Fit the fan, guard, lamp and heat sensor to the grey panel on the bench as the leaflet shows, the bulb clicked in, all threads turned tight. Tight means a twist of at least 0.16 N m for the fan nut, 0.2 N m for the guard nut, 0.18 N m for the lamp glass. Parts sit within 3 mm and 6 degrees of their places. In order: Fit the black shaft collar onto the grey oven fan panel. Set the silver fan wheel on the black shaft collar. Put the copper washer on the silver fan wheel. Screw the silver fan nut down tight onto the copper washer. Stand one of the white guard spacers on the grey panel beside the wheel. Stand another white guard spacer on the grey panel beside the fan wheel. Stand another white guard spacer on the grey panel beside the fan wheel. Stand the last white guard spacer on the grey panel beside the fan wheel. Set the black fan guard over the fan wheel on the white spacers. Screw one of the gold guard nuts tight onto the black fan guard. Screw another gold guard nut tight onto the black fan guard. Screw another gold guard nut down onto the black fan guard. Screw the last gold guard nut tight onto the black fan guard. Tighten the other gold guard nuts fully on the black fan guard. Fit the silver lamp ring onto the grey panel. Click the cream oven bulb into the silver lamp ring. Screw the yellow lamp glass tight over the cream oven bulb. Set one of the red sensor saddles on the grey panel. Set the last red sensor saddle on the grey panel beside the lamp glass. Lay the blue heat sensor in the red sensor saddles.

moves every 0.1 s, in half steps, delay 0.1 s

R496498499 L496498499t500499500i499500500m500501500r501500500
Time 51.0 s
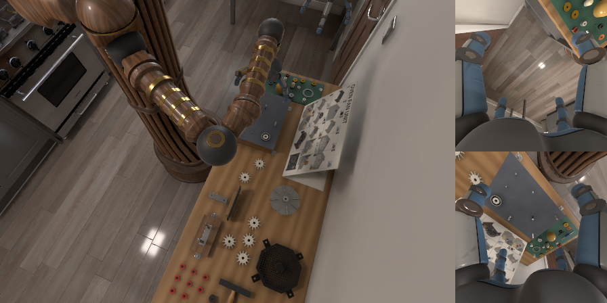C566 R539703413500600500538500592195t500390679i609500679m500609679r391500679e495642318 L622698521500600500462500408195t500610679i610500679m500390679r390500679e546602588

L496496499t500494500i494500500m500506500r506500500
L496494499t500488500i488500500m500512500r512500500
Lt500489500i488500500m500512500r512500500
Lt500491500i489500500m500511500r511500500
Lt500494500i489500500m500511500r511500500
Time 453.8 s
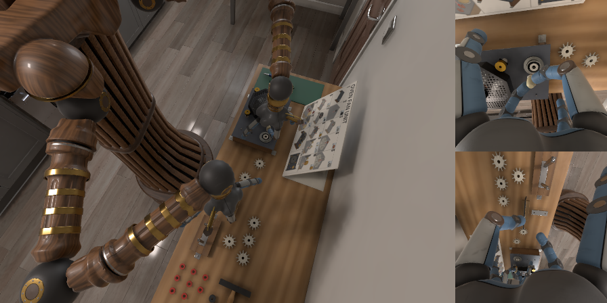C566 R498700292500600500451500587040t500470679i644500659m500530679r354500657e410641237 L548733380500600501530501405011t500515661i615500677m500484661r385500677e542629480

L497532501
L499516504
hold
hold
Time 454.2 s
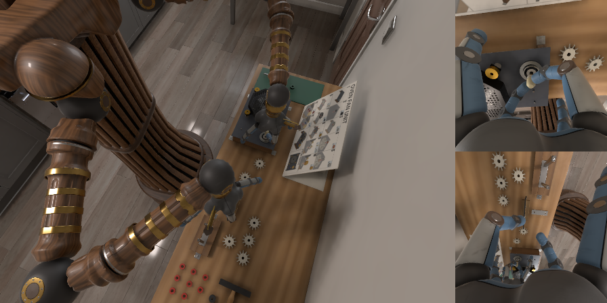C566 R498700293500600500451500587040t500470679i644500659m500530679r354500657e410641237 L547739379500600501530501405011t500515661i615500677m500484661r385500677e543634477

hold
hold
hold
hold
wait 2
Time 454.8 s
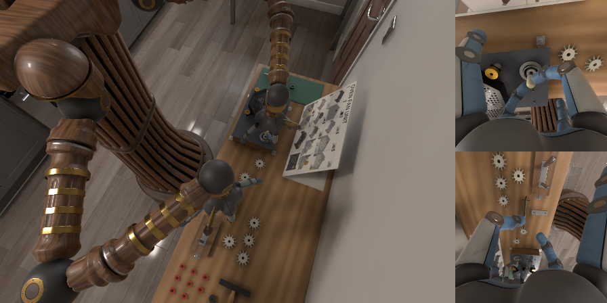C566 R498700292500600500451500587040t500470679i644500659m500530679r354500657e410641237 L547739379500600500530500405011t500515661i615500677m500484661r385500677e543634477

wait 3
L499500504
L499504504
L497508503
L497510501
L497510501
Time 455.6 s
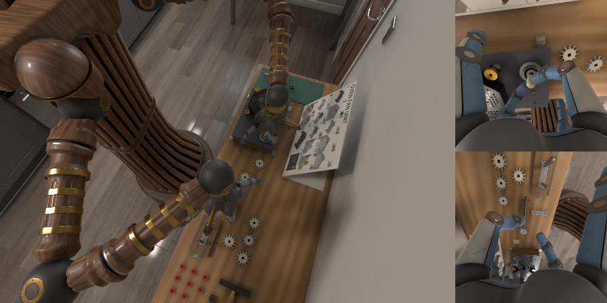C566 R498700292500600500451500587040t500470679i644500659m500530679r354500657e410641237 L547741379500600500530500405011t500515661i615500677m500484661r385500677e543635477

L497510503
L497510503
L499510504
L499510504
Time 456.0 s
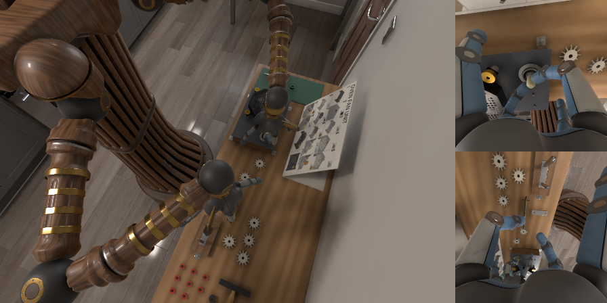C566 R498700292500600500451500587040t500470679i644500659m500530679r354500657e410641237 L547743379500600500530500405011t500515661i615500677m500484661r385500677e543636477

L499508502
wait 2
L499502504
L499504504
L499508504
L499510502
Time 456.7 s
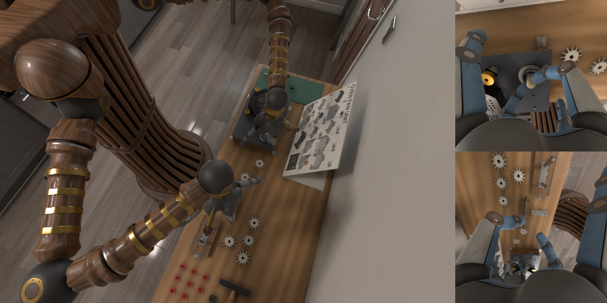C566 R498700292500600500451500587040t500470679i644500659m500530679r354500657e410641237 L547744379500600500530500405011t500515661i615500677m500484661r385500677e543637477

L499514502
L499516504
L499518504t500482486m498529474
Lm500529475
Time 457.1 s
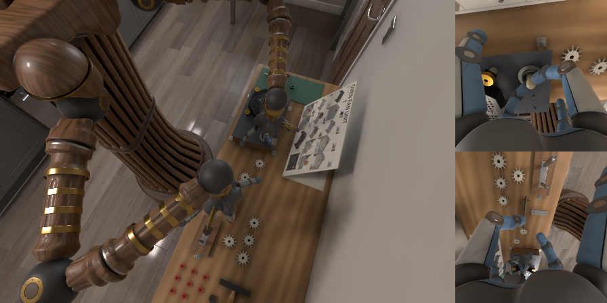C566 R498700292500600500451500587040t500470679i644500659m500530679r354500657e410641237 L547745379500600500530500405011t500515660i615500677m500484660r385500677e543638476

hold
hold
L497518503
L497522503
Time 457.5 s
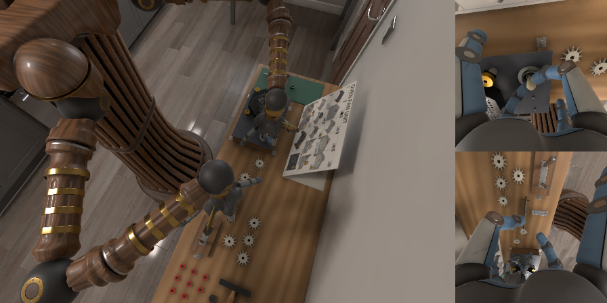C566 R498700292500600500451500587040t500470679i644500659m500530679r354500657e410641237 L547745379500600500530500405011t500514659i615500677m500484660r385500677e543638476

hold
hold
L499508504
L499496504
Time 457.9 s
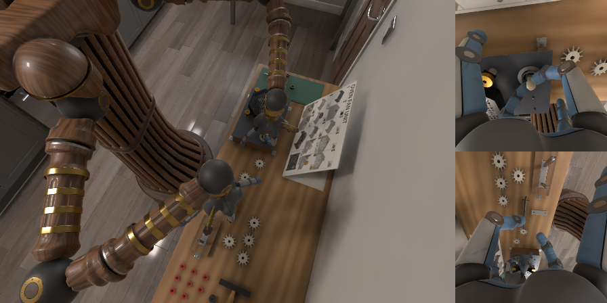C566 R498700293500600500451500587040t500470679i644500659m500530679r354500657e410641237 L547746379500600500530500405011t500514659i615500677m500484659r385500677e543638476

L499492504
L499490502
L499490502t500481485m500529474
hold
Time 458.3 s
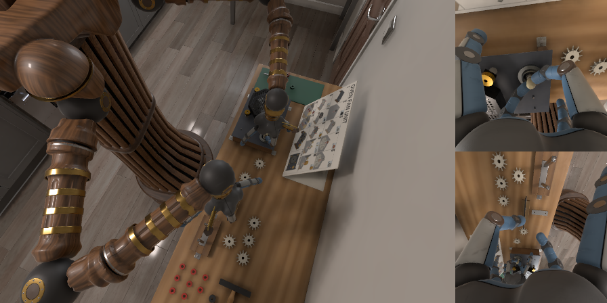C566 R498700292500600500451500587040t500470679i644500659m500530679r354500657e410641237 L547745379500600500530500405011t500514661i615500677m500484661r385500677e543637477

hold
hold
L497498503
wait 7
Lt500486489m500522482
Lt500496497m500508495
Lt500501500m500500501
Lt500501500m500499500
L499500502t500501499m500498499
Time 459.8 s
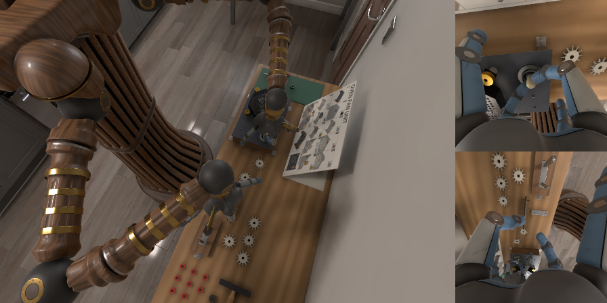C566 R498700292500600500451500587040t500470679i644500659m500530679r354500657e410641237 L547745379500600500530500405014t500517662i615500677m500483663r385500677e543637477

Lt500502499m500498499
Lt500503499m500497499
hold
L499492504t500502500i502500499r498500499
L499468504t500502501i515500492m500499501r485500492
